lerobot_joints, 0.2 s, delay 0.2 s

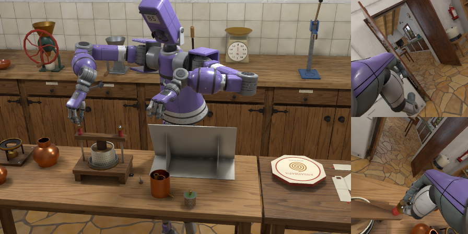R joints 114 50 -103 107 63 -63 61, 531 -171 1114, 2 -2 -100, 100 8 2, 10, tips 15 33 124, 24 57 126, 6 59 125, -10 42 56. L joints 107 76 -86 134 40 -67 73, 479 250 1212, 44 -1 -90, -90 -7 -44, 25, tips 16 -19 107, 17 -74 108, 6 -44 74, -10 -40 66. Torso joints 522. Base. Camera 1653 1230 1959, -72 -54 -43, -59 81 -2
{"right_j1.pos": 113.6, "right_j2.pos": 49.6, "right_j3.pos": -103.4, "right_j4.pos": 107.0, "right_j5.pos": 62.7, "right_j6.pos": -63.1, "right_j7.pos": 61.0, "right_grip.pos": 11, "right_thumb_x.pos": 14.5, "right_thumb_y.pos": 32.8, "right_thumb_z.pos": 124.3, "right_index_x.pos": 23.9, "right_index_y.pos": 57.2, "right_index_z.pos": 125.6, "right_middle_x.pos": 6.3, "right_middle_y.pos": 59.2, "right_middle_z.pos": 125.2, "right_ring_x.pos": -10.3, "right_ring_y.pos": 42.4, "right_ring_z.pos": 56.2, "left_j1.pos": 106.7, "left_j2.pos": 75.9, "left_j3.pos": -85.6, "left_j4.pos": 133.7, "left_j5.pos": 40.0, "left_j6.pos": -67.0, "left_j7.pos": 72.6, "left_grip.pos": 26, "left_thumb_x.pos": 16.1, "left_thumb_y.pos": -19.3, "left_thumb_z.pos": 106.7, "left_index_x.pos": 16.5, "left_index_y.pos": -74.1, "left_index_z.pos": 107.5, "left_middle_x.pos": 6.3, "left_middle_y.pos": -43.5, "left_middle_z.pos": 74.0, "left_ring_x.pos": -10.0, "left_ring_y.pos": -40.3, "left_ring_z.pos": 65.8, "t1.pos": 521.9, "forward.pos": 0.0, "left.pos": 0.0, "turn_left.pos": 0.0}

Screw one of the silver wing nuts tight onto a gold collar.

{"right_j1.pos": 113.4, "right_j2.pos": 43.7, "right_j3.pos": -104.9, "right_j4.pos": 106.1, "right_j5.pos": 58.6, "right_j6.pos": -75.4, "right_j7.pos": 83.1, "right_grip.pos": 0, "right_thumb_x.pos": 19.4, "right_thumb_y.pos": 60.5, "right_thumb_z.pos": 113.4, "right_index_x.pos": 21.1, "right_index_y.pos": 42.7, "right_index_z.pos": 119.9, "right_middle_x.pos": 5.1, "right_middle_y.pos": 46.1, "right_middle_z.pos": 118.2, "right_ring_x.pos": -10.3, "right_ring_y.pos": 43.4, "right_ring_z.pos": 55.2, "left_j1.pos": 106.5, "left_j2.pos": 75.8, "left_j3.pos": -85.8, "left_j4.pos": 133.5, "left_j5.pos": 39.9, "left_j6.pos": -66.8, "left_j7.pos": 72.7, "left_grip.pos": 25, "left_thumb_x.pos": 16.1, "left_thumb_y.pos": -19.3, "left_thumb_z.pos": 106.7, "left_index_x.pos": 16.5, "left_index_y.pos": -74.0, "left_index_z.pos": 107.5, "left_middle_x.pos": 6.3, "left_middle_y.pos": -44.2, "left_middle_z.pos": 73.4, "left_ring_x.pos": -10.0, "left_ring_y.pos": -40.2, "left_ring_z.pos": 65.1, "t1.pos": 522.5, "forward.pos": -0.1, "left.pos": 0.1, "turn_left.pos": 0.0}
